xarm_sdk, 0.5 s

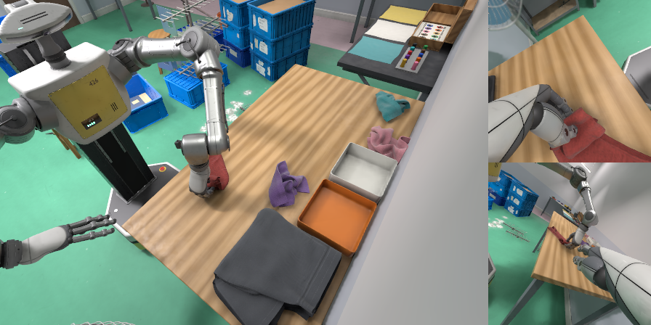R 509 -350 920, 7 20 -98, 32 92 21, 39, tips 30 105 101, 29 155 104, 5 166 110, -18 153 110. L 608 57 823, -12 51 -85, -20 83 52, 5, tips 17 -43 133, 24 -64 135, 6 -65 135, -11 -61 132. Base. Camera 1083 -253 1601, -42 47 -78, 80 60 -7
right.set_servo_cartesian([509.2, -349.9, 919.5, 167.8, 0.1, 160.9])
right.set_gripper_position(322)
right.move_thumb(30.4, 104.7, 101.1)
right.move_index(28.7, 154.6, 104.4)
right.move_middle(4.9, 165.6, 109.6)
right.move_ring(-18.4, 152.9, 109.9)
left.set_servo_cartesian([607.8, 56.6, 822.6, 148.4, 0.2, -166.5])
left.set_gripper_position(43)
left.move_thumb(17.4, -42.8, 132.6)
left.move_index(24.0, -63.5, 134.6)
left.move_middle(5.9, -64.8, 134.8)
left.move_ring(-11.1, -61.1, 131.9)
base.move(0.0, 0.0, 0.0)

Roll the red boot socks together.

right.set_servo_cartesian([509.2, -349.7, 919.6, 167.8, 0.1, 160.9])
right.set_gripper_position(324)
right.move_thumb(30.1, 103.8, 101.9)
right.move_index(29.0, 154.6, 104.7)
right.move_middle(4.9, 166.0, 109.2)
right.move_ring(-18.8, 156.2, 105.5)
left.set_servo_cartesian([607.1, 59.2, 832.2, 159.6, 0.6, -163.6])
left.set_gripper_position(0)
left.move_thumb(17.4, -53.7, 128.5)
left.move_index(23.1, -55.6, 131.7)
left.move_middle(6.2, -61.5, 133.3)
left.move_ring(-11.0, -60.5, 131.7)
base.move(0.2, 0.0, 0.0)
